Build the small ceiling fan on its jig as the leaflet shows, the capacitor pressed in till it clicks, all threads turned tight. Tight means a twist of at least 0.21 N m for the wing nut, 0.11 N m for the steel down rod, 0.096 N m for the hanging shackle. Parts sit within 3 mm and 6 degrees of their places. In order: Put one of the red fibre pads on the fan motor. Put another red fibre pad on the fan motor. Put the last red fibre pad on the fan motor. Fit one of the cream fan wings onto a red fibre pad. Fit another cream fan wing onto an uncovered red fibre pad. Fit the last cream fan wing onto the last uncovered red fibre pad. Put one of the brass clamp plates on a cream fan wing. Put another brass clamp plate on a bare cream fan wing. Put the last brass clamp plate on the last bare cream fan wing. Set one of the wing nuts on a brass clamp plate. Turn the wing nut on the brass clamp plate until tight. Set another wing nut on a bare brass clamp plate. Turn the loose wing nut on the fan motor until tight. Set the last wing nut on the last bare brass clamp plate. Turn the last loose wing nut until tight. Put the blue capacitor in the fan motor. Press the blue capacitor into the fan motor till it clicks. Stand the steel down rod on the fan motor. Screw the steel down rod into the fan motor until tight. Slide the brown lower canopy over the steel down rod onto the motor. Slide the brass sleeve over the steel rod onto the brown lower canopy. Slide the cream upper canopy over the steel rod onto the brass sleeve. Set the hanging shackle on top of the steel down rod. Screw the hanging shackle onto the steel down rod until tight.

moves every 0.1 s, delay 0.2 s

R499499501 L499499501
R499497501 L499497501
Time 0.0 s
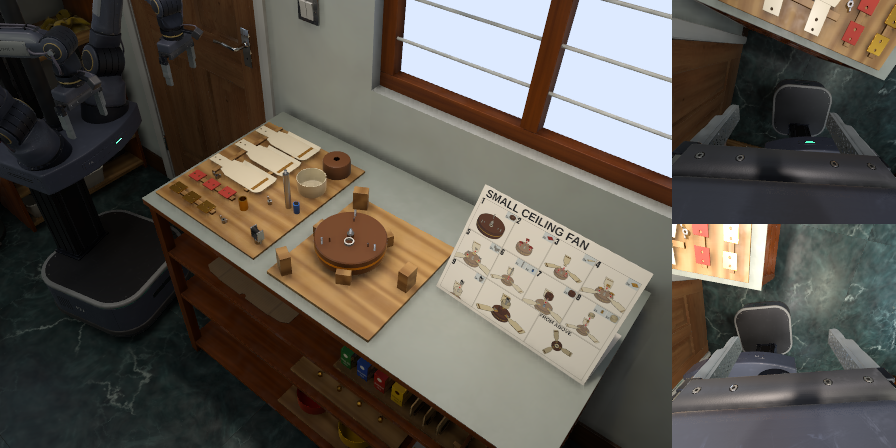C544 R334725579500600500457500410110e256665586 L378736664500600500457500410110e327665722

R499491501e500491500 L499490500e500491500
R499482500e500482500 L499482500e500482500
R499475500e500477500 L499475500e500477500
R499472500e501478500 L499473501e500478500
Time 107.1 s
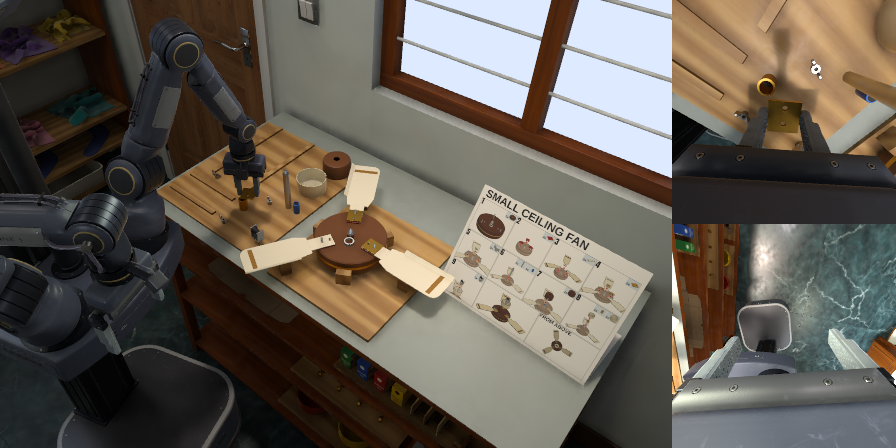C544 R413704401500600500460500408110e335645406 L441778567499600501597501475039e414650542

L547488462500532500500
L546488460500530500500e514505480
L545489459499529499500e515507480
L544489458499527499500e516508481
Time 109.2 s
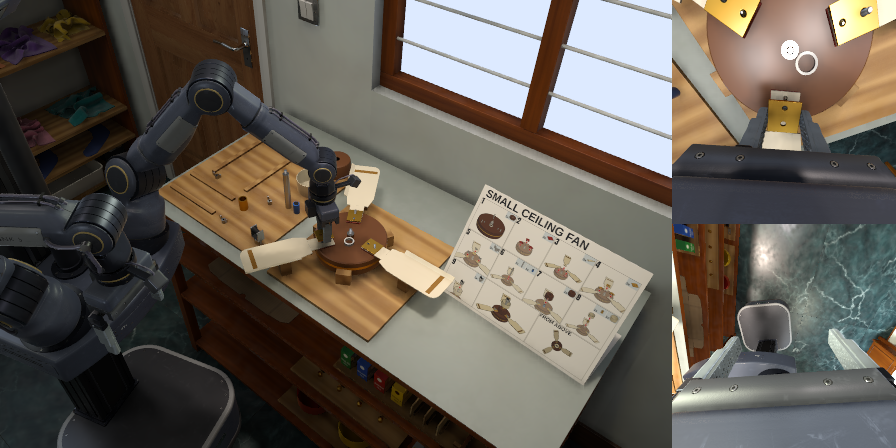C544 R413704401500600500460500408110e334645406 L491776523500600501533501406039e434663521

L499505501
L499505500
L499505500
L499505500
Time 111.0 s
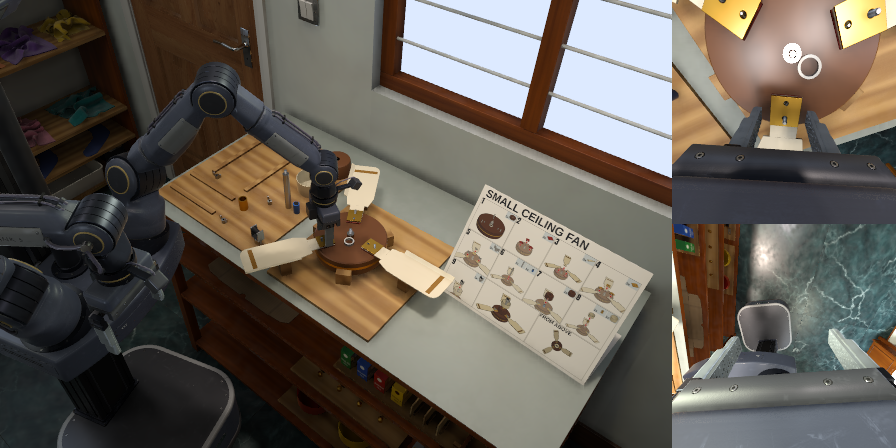C544 R413704401500600500460500408110e334645406 L490775525500600501533501406048e433662522

L459499539500498500500
L455507546500497500500
L456509548500496500500
L458509551500496500500
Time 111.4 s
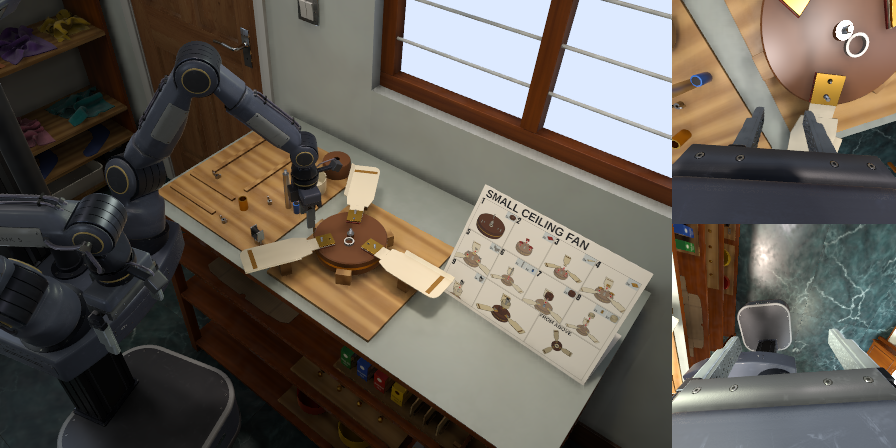C544 R413704401500600500460500408110e335645406 L472773542500600501537501407048e424654532

L462509551500496500500
L464509554500496500500
L468509554500497500500
L473509550500497500500
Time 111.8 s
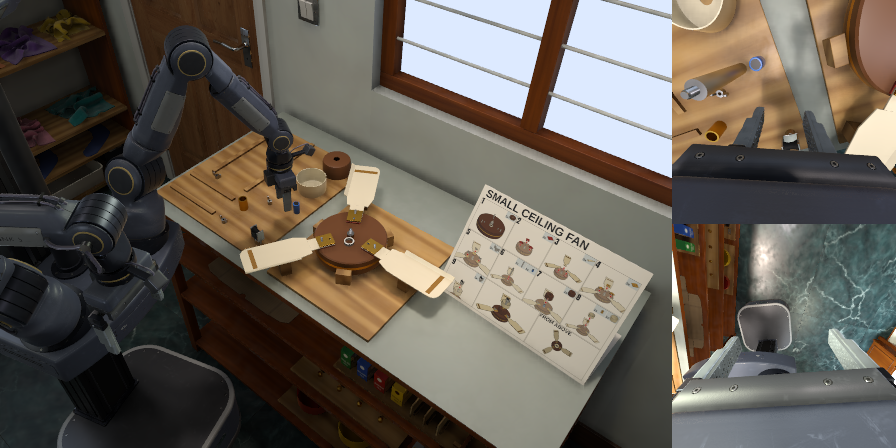C544 R413704401500600500460500408110e335645406 L457777564500600500542500409048e419653544

L477510545
L484514533500498500500
L490519521
L494518510
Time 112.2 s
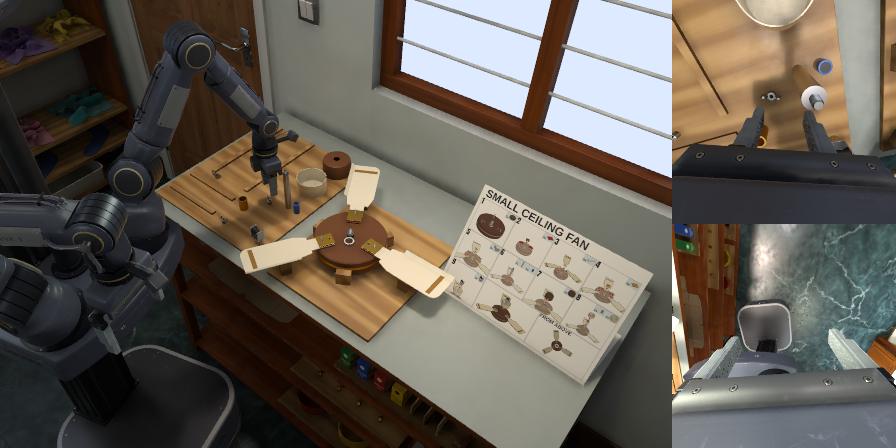C544 R413704401500600500460500408110e335645406 L449782580500600500545500411048e419656553

L497513504
L499506500
hold
hold
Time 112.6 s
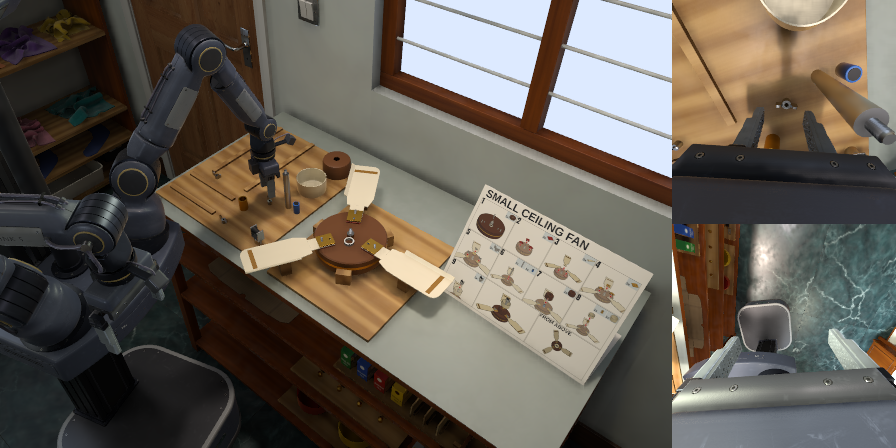C544 R413704401500600500460500408110e335645406 L448788583500600500545500411048e423660556

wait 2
L500505499
L500511498
L500517498500501500500
L500519498
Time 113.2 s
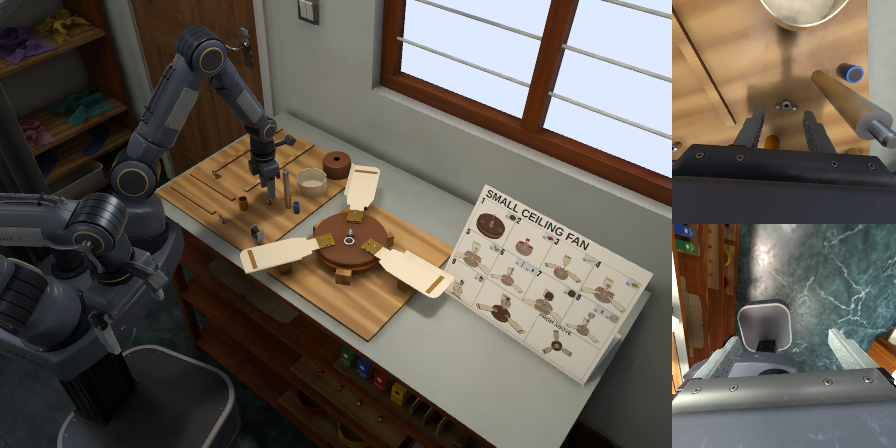C544 R413704401500600500460500408110e335645406 L448789582500600500545500411048e425661557

L499517499
L499510500500500500460
L500505500500500499460
L500502500500500499460
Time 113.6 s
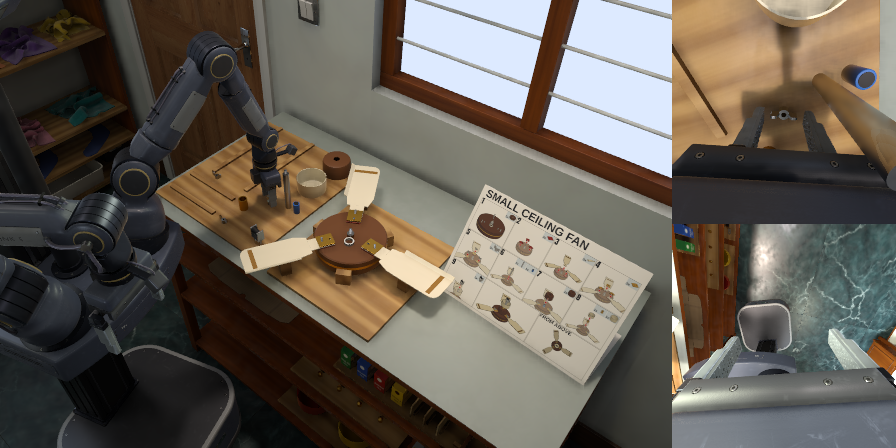C544 R413704401500600500460500408110e335645406 L449797582500600500544500410048e429666559

L498500500500500500500
L499499499500500500463
L499499499
hold
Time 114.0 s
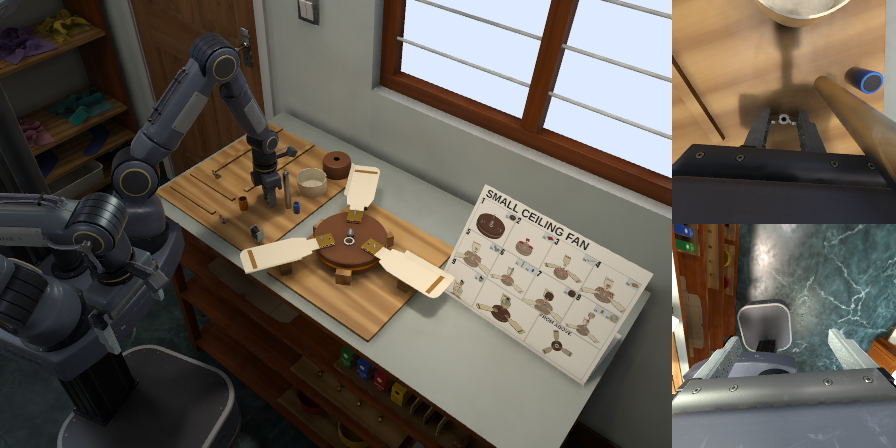C544 R413704401500600500460500408110e335645406 L449798582500600500544500410032e429666560

hold
hold
L499493500
L499484500
L499472500
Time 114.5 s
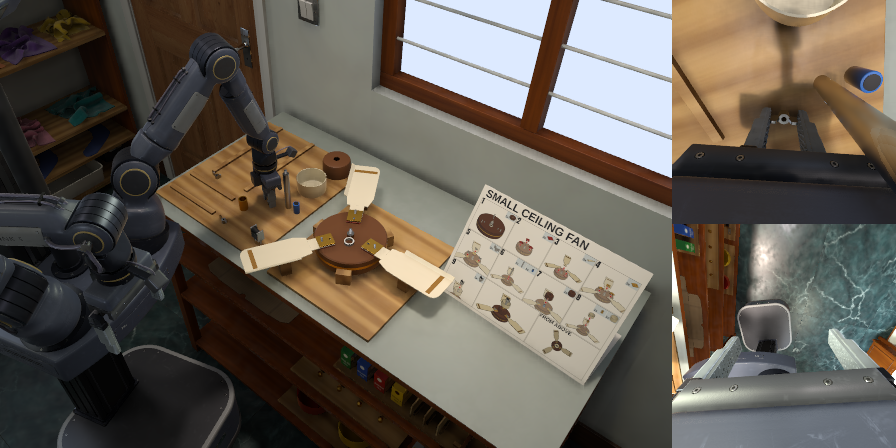C544 R413704401500600500460500408110e335645406 L449797582501600500544500410032e429666560

L501463497500498500500
L505455490500490500500
L510453480500480501500
L517466469500473501500
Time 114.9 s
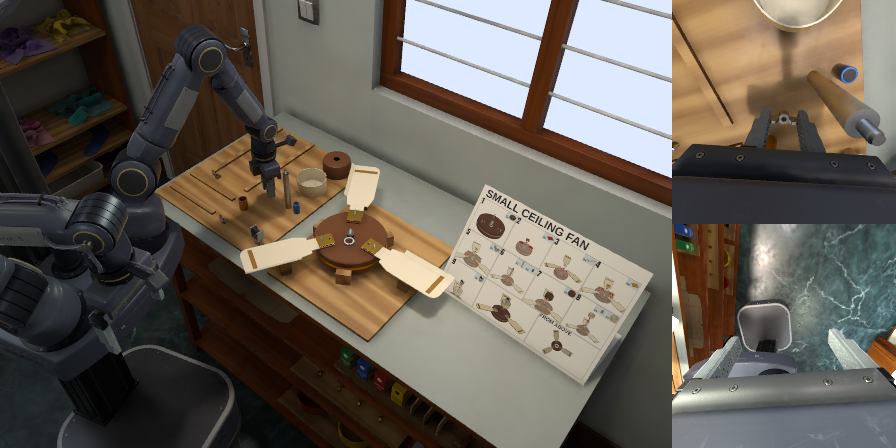C544 R413704401500600500460500408110e335645406 L450783580501600500549500413032e420656553

L523483462500469500500e503493469
L526495461500467500500
L528497463500467500500
L529498469500467500500
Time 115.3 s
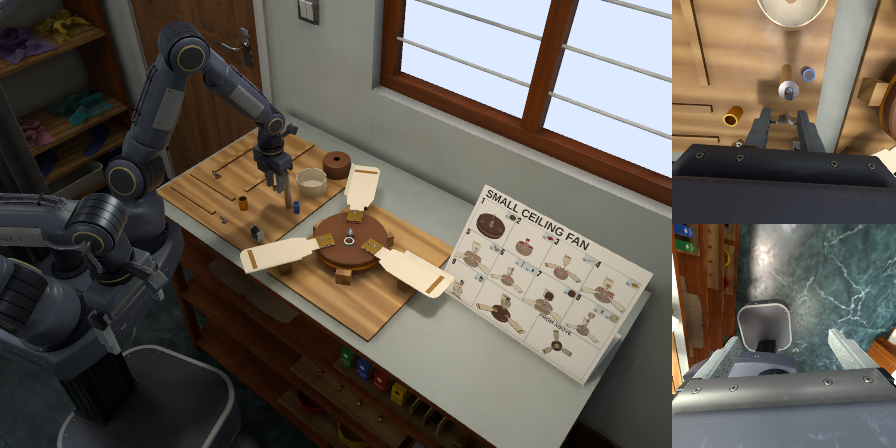C544 R413704401500600500460500408110e335645406 L459773566500600500581500441032e419652541

L530498473500467499500
L532498477500467499500
L535498480500467500500
L538499484500467500500
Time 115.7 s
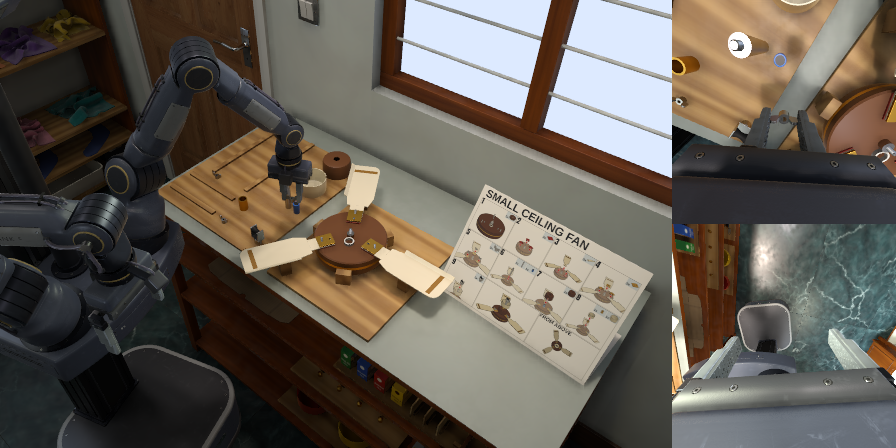C544 R413704401500600500460500408110e335645406 L473773553500600500600500490032e426656528

L541499487500467500500
L543498492500467499500
L544498496500468499500
L543498500500472499500
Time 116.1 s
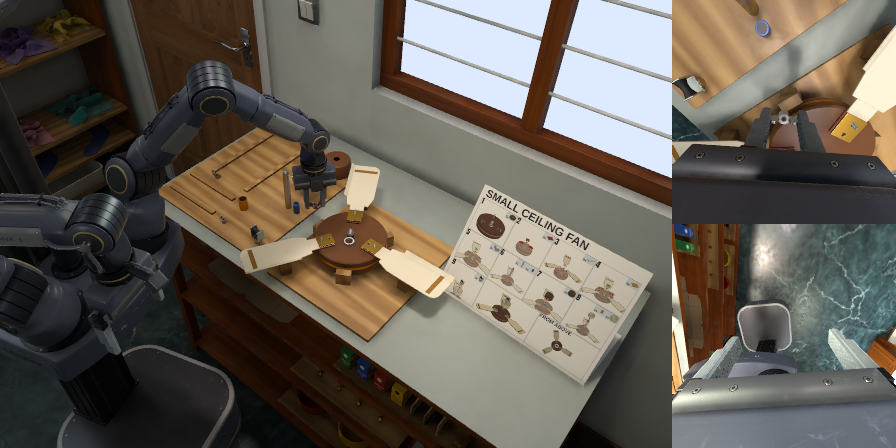C544 R413704401500600500460500408110e334645406 L489772548499600500595501532032e436665518

L541499503500476500500
L536499504500482500500
L528501504500488499500
L518503502500493499500
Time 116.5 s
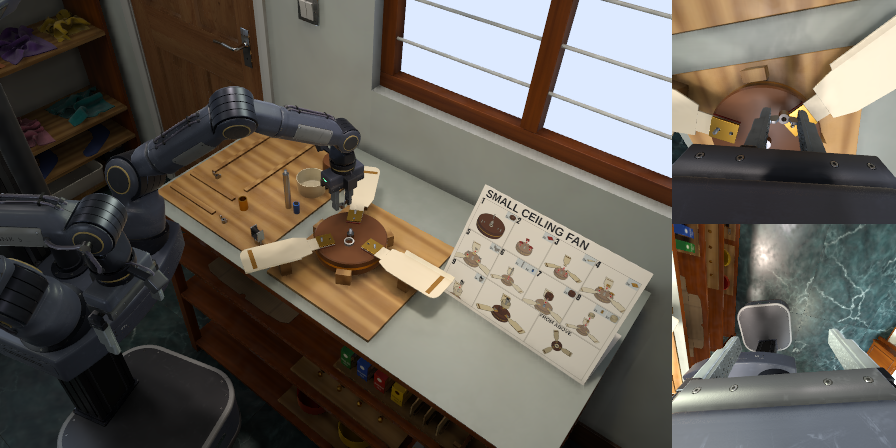C544 R413704401500600500460500408110e334645406 L508772549499600500577501564032e446677516

L510504501
L504503501
hold
hold
